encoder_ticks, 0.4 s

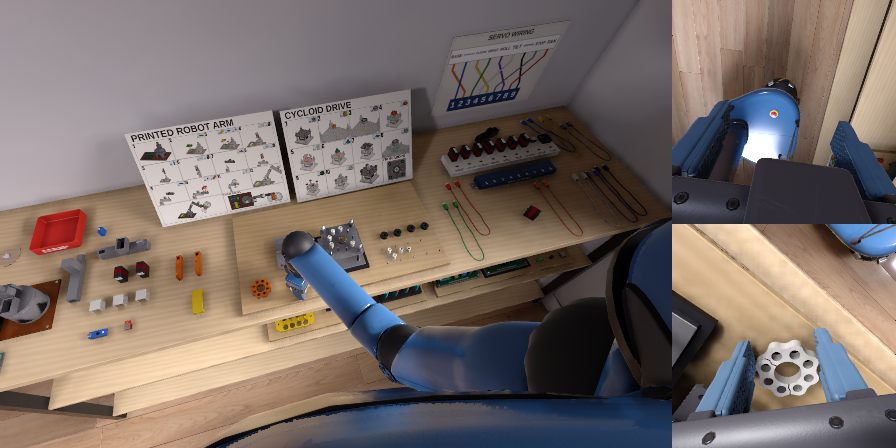R joints -26 13 74 0 -87 -24, 469 -27 884, 0 0 -100, -76 65 0, 54. L joints 86 -2 115 0 -113 0, 102 548 1012, 0 1 -100, 100 -8 0, 94. Torso joints 845. Base. Head -15 57. Camera 98 -17 1758, 53 -14 -84, -26 -97 0
1755,2194,2887,2050,1064,1774,54,3028,2025,3357,2048,766,2043,94,845,0,0,2048,1879,2695

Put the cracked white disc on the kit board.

1754,2196,2884,2046,1063,1775,64,3028,2025,3357,2048,766,2043,94,845,0,0,2048,1880,2695
